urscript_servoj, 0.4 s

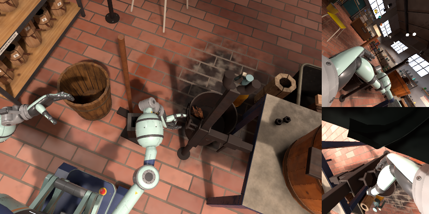R joints 82 21 -75 49 33 -104 -109, 709 -382 644, 44 -87 -21, -39 2 -92, 50, tips 15 2 124, 15 91 125, 6 44 74, -10 40 66. L joints 36 41 -15 128 72 -40 90, 492 89 849, -1 -100 8, -100 1 -3, 96, tips 15 12 123, 21 -106 124, 4 -106 125, -13 -107 122. Torso joints 13. Camera 291 -354 1719, 39 8 -92, 36 -93 7
servoj([1.4380, 0.3633, -1.3084, 0.8585, 0.5757, -1.8234, -1.8970]) # right
rq_move(122) # right
set_thumb([0.015, 0.002, 0.124]) # right
set_index([0.015, 0.091, 0.125]) # right
set_middle([0.006, 0.044, 0.074]) # right
set_ring([-0.010, 0.040, 0.066]) # right
servoj([0.6201, 0.7157, -0.2690, 2.2366, 1.2648, -0.6976, 1.5699]) # left
rq_move(0) # left
set_thumb([0.015, 0.012, 0.123]) # left
set_index([0.021, -0.106, 0.124]) # left
set_middle([0.004, -0.106, 0.125]) # left
set_ring([-0.013, -0.107, 0.122]) # left
set_torso([0.013])

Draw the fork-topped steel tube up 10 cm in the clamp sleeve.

servoj([1.4393, 0.3652, -1.3093, 0.7692, 0.5666, -1.7469, -1.9470]) # right
rq_move(172) # right
set_thumb([0.016, 0.021, 0.124]) # right
set_index([0.016, 0.072, 0.125]) # right
set_middle([0.006, 0.044, 0.072]) # right
set_ring([-0.010, 0.040, 0.064]) # right
